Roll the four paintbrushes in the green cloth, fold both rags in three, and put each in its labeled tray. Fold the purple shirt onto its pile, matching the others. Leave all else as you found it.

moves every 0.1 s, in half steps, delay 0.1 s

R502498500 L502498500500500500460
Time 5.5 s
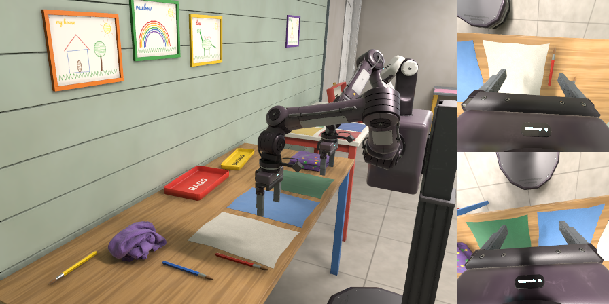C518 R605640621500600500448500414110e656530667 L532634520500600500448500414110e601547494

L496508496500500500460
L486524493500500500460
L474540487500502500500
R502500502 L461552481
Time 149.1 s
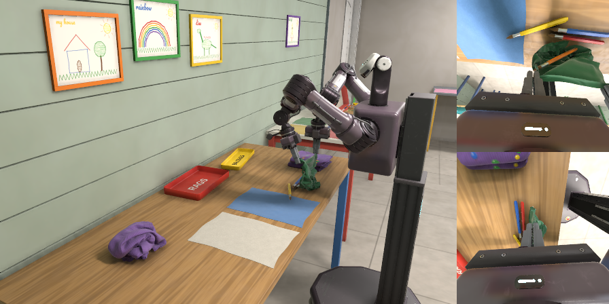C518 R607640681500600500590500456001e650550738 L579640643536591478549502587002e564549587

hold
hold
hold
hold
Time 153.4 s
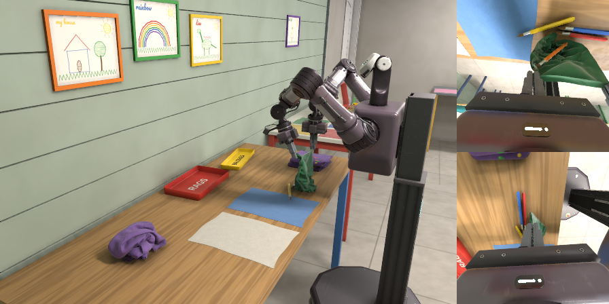C518 R601632675500600501590500456001e649544731 L574632637536591478549502587002e570542582

R492486490 L494486490
R496490494 L496488492
R500494496
R502496498
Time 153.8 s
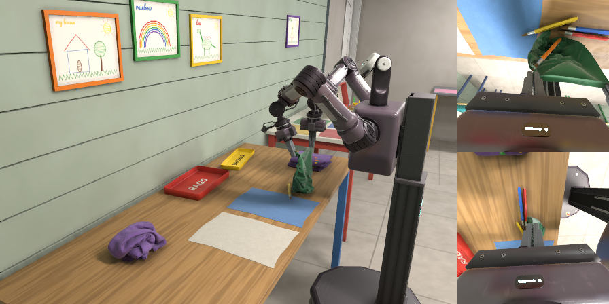C518 R599629673500600501590500456001e648542728 L572628635536591478549502587002e572541581

hold
hold
hold
hold
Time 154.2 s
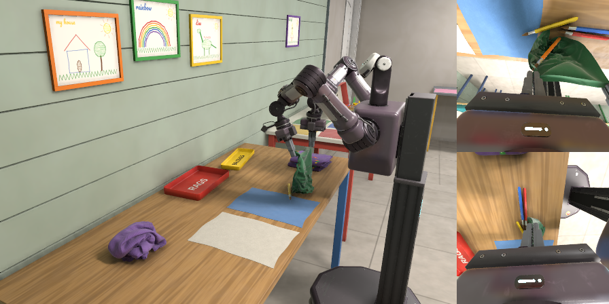C518 R599629673500600501590500456001e648542728 L572628635536591478549502587002e572541581

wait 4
R502508492496500502500
R503518484492500506500
R503526478488502508500
R503532474484502509500
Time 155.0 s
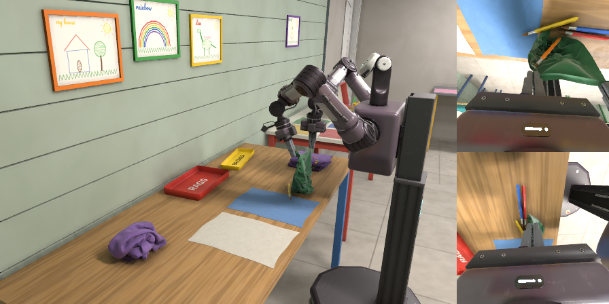C518 R599631671498600498590501456001e648543729 L572628635536591478549502587002e572541581

R503534472484500511500
R505532472484500511500
R505532470482500511500
R503532472482500511500
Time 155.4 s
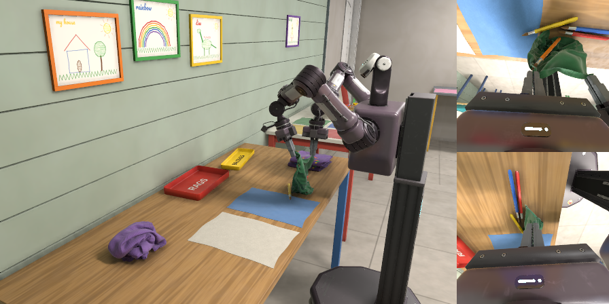C518 R599638665492599486589501455001e646550735 L572628635536591478549502587002e572541581

R503530474486500511500
R503526476488500508500
R503520480488500506500e498518512
R503514486492500504500
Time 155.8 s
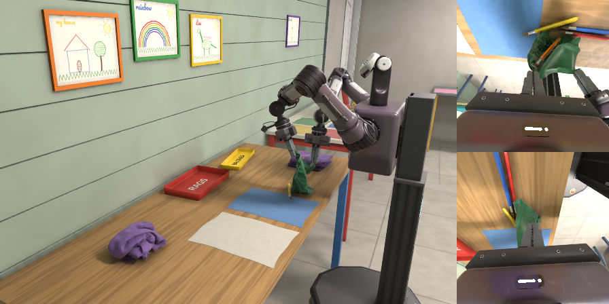C518 R600645659485596475589503455001e644557739 L572628635536591478549502587002e572541581

R504508494496500504500
hold
hold
hold
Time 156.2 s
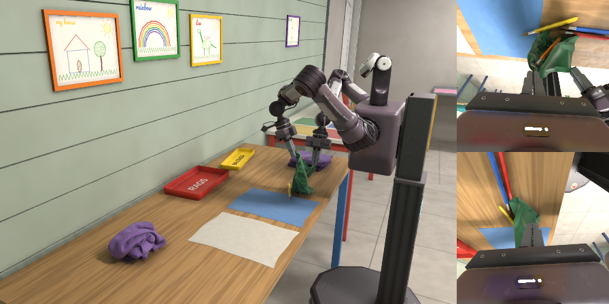C518 R600648657482594471589503455001e645558740 L572628635536591478549502587002e572540581

hold
hold
R500498500
hold
hold
R502500500
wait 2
R502498500500500500538
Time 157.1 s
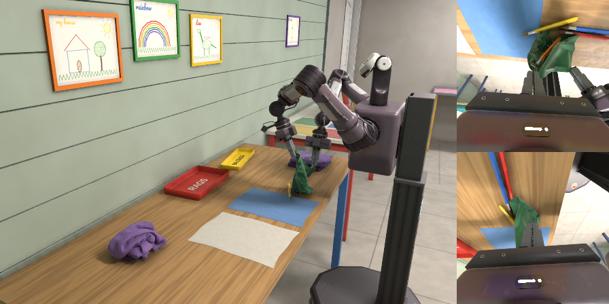C518 R599647658482594472589503455001e644558740 L572628635536591478549502587002e572540581

hold
hold
hold
hold
hold
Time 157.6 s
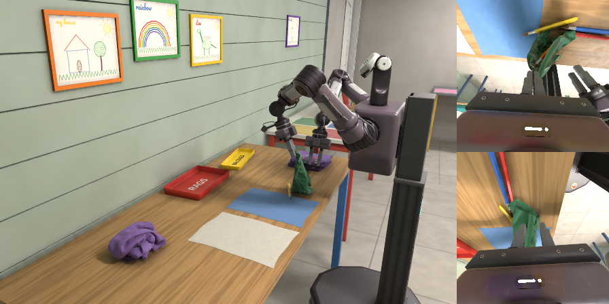C518 R599647658482594472589503455035e645558740 L572628635536591478549502587002e572540581

hold
hold
hold
hold
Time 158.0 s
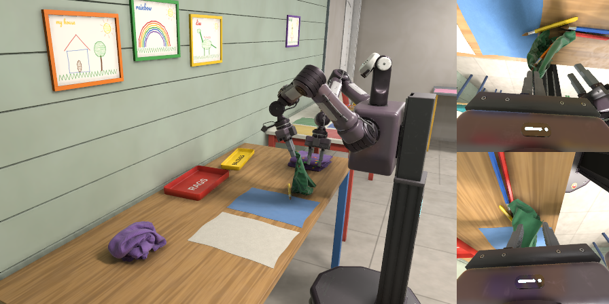C518 R599647658482594472589503455039e645558740 L572628635536591478549502587002e572540581

hold
R511494516494500502500
R517488531488502506500
R524486547482504509500
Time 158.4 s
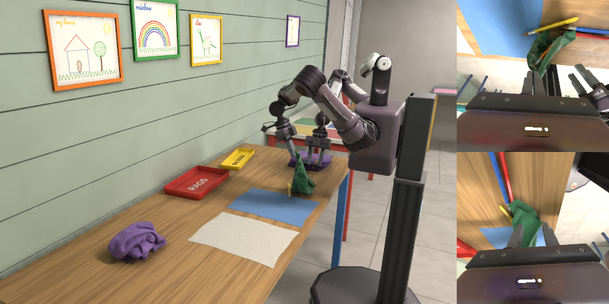C518 R600647659482594470589503455039e647559742 L571628634536591478549502587002e572540581

R524490555478504511500
R514508554478504511500
R498526548478506509500
R485538541480506507500
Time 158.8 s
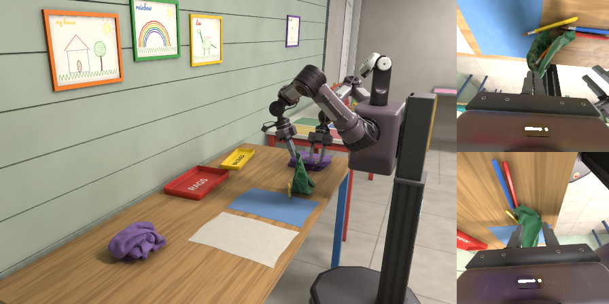C518 R604646670474586457588503452039e669570756 L572628635536591478549502587002e572541581

R481540531484504507500
R485534523488504506500e524532507
R489524516490504504500e516520503
R494512508
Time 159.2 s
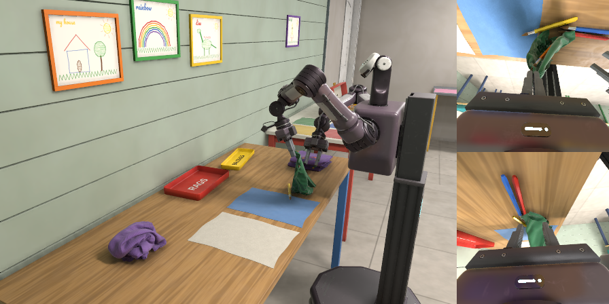C518 R600654678468579447586500449039e679581760 L572628635536591478549502587002e572540581

R500504502
hold
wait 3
R502498496
hold
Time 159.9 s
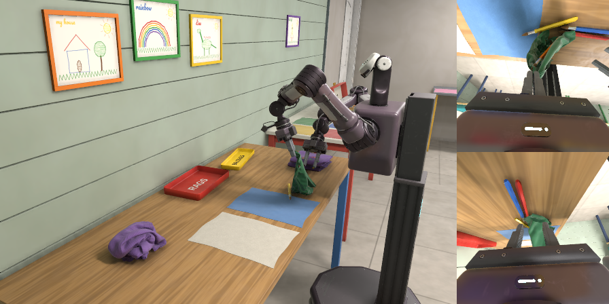C518 R599656679467577446585500448039e680582760 L572628635536591478549502587002e572540581

hold
R500498498
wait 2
R500498504498500502500 L498492502504504502500
R498498508 L494482506506508504500
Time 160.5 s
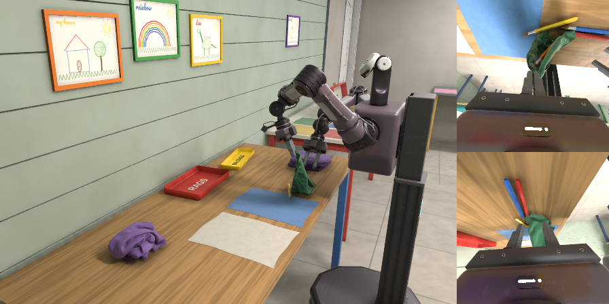C518 R599656679467577446585500448039e680582760 L572628635536591478549502587002e572540581

R498496512496500502500 L488474510508512508500
R497494516496500504500 L484472513510514510500
R495494518496500504500 L484470513512516510500
R495496516496500502500 L484470513512516508500
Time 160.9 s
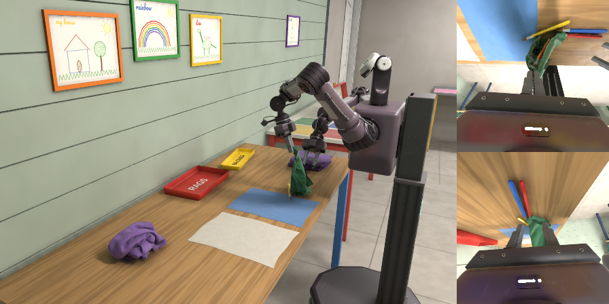C518 R598655681465575444585500448039e684583760 L569624637529594481556499583002e575538580

R497496516494500502500 L486476513510516508500
R495496518 L486482513510518506500
R497496516496500502500 L489486514508520504500
R495494516496500504500 L488492512506520502500
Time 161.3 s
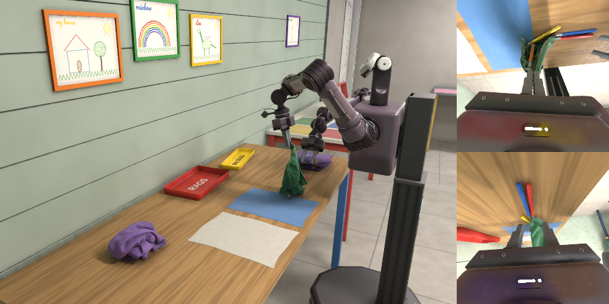C518 R597655686464573441585500448039e687585760 L566618640522596485567496575002e578535579

R495496518496500504500 L490496512504520502500
R495496516496500502500 L492498512504522502500
R495496514494500502500 L492498510504522502500
R493494516494500504500 L490498510504522502500
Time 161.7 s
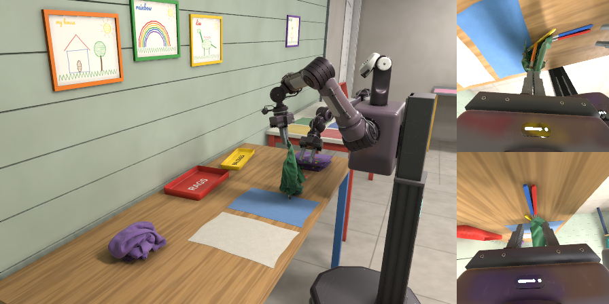C518 R596654690463570439585500448039e690586760 L563617644518597486578495563002e580534583

R495496516496500504500 L490498512506520502500
R493496514496500502500 L490498512506520502500
R491496514496500502500 L490498510504522502500e511492518
R491496514496500504500 L490498510504522502500
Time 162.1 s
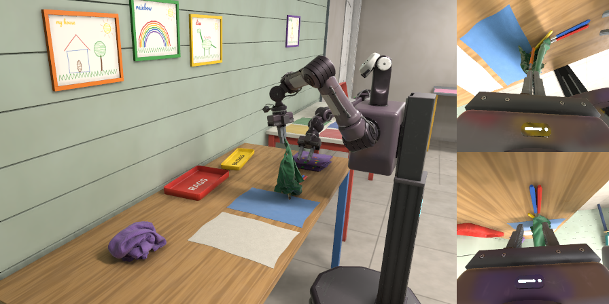C518 R594653693461566436585500448039e692587760 L561617647515598487587494549002e581533585

R491496514496500504500 L492498512504520502500
R490496512496500502500 L492498512504520502500
R488496512496500502500 L490498510504522502500e497504514
R488498512496500502500 L490498510504522502500e488508510
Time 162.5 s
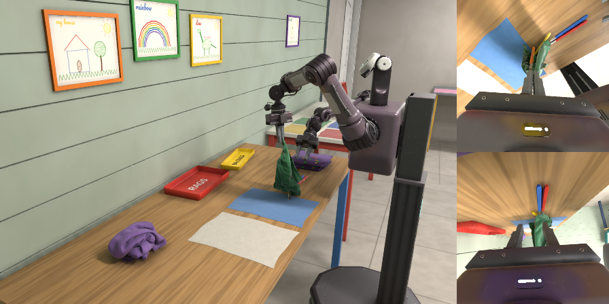C518 R591652697460563434585500448039e692588760 L559617650511598487594494535002e583531588

R486498513496500502500 L490498512504522500500
R486496513496500502500 L490498512504522500500
R486496513496500502500 L492498510504520502500
R486498511496500504500 L492498510506520502500
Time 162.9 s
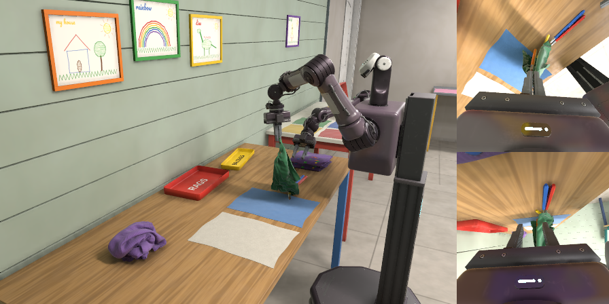C518 R588652700459561432585500448039e691588760 L556616653509599488598493518002e582532591

R486498509496500504500 L490496510506522502500
R486498509496500502500e486494501 L490498512504522502500e494506512
R486498513496500502500 L490498512504522502500e486510513
R486496513496500502500 L490498512504520502500
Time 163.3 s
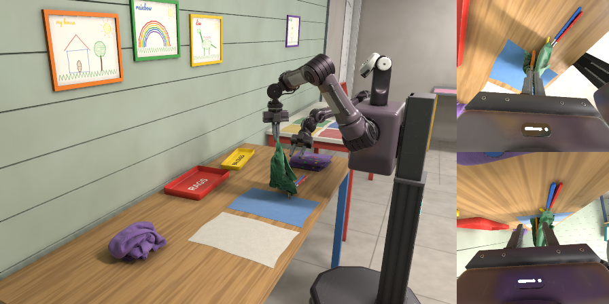C518 R585652703458557430586500448039e689588760 L554616656506599490600494502002e582532592

R486498511496500502500 L492496512504520502500
R486498509496500504500 L492498510504522502500
R486498511 L492498510506522502500
R486496511496500502500 L490498512506520502500e490508508
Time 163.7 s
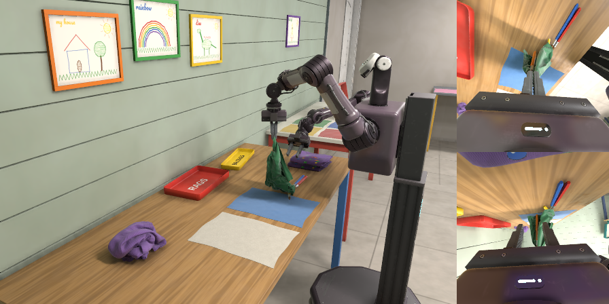C518 R582652706457554428586500448039e687588761 L552616659503600492599496485002e581533593

R484496511496500502500 L490498512504520502500e484512511
R484498511496502502500 L490498512504522500500
R486498511496500502500 L490498510504522500500
R486498511496500504500 L492498510504520502500
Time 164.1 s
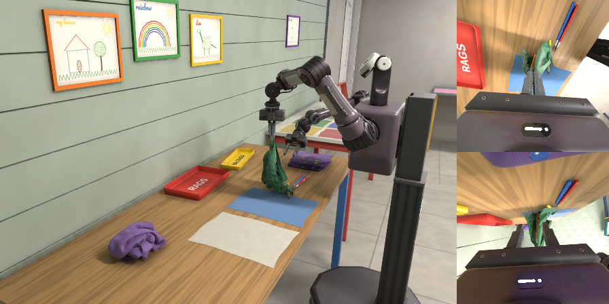C518 R578651709456551427585500448039e685588761 L549616662502600496595497469002e579534594

R488496510 L494498510504520502500
R490498508498500502500 L494498508504518502500e492508508
R490498506498500502500 L494498506504514502500e486512507
R492498502498500500500 L494498504502510500500
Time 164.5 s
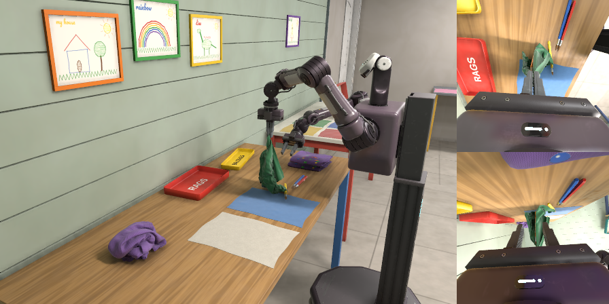C518 R575651711455549425586500448039e683589761 L548615665500600498590499455002e579534595

hold
hold
R502498500
hold
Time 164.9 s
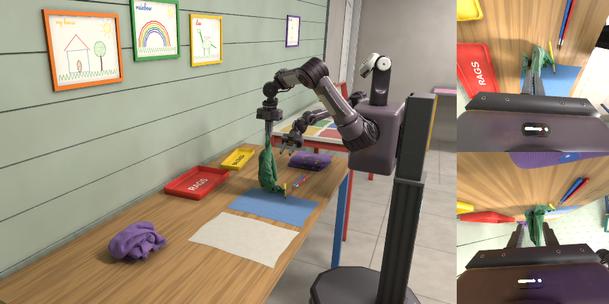C518 R574651712455548425586500448039e682590761 L547615666500600499588500452002e578535596

hold
hold
hold
L500498494
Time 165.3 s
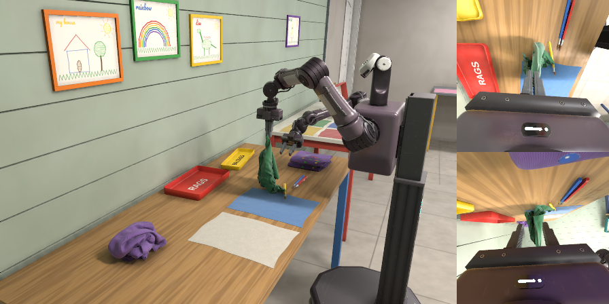C518 R574651712455548425586500448039e682590761 L547615666500600499588500452002e578535596

hold
hold
hold
L502500498
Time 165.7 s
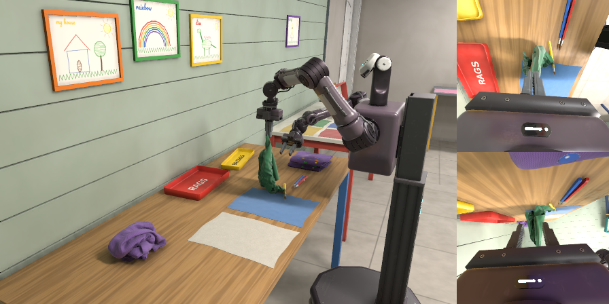C518 R574651712455548425586500448039e682590761 L547615666500600499588500452002e578535595

hold
hold
hold
hold
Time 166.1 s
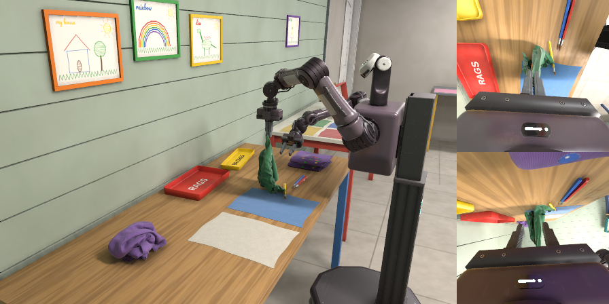C518 R574651712455548425586500448039e682589761 L547615666500600499588500452002e578535595

hold
hold
hold
hold
